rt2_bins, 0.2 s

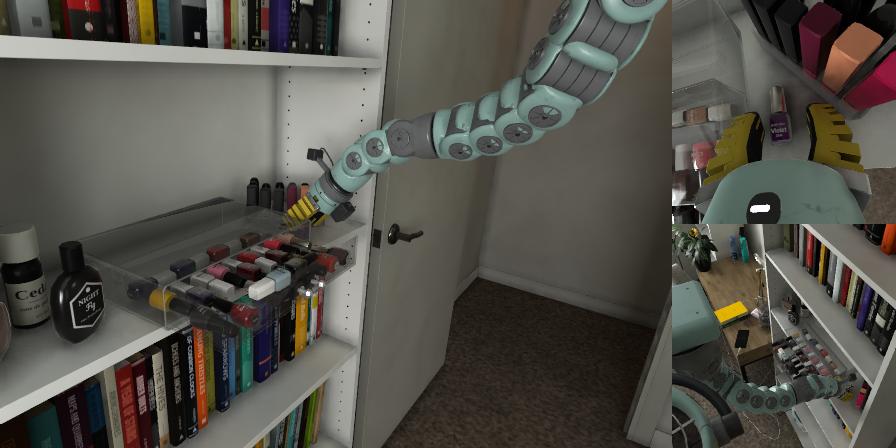R 722 -19 37, 65 9 -76, 0 -99 -12, 47. Camera 195 682 348, 51 -79 -34, -83 -55 6

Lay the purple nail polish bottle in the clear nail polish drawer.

0 130 129 121 128 128 128 121
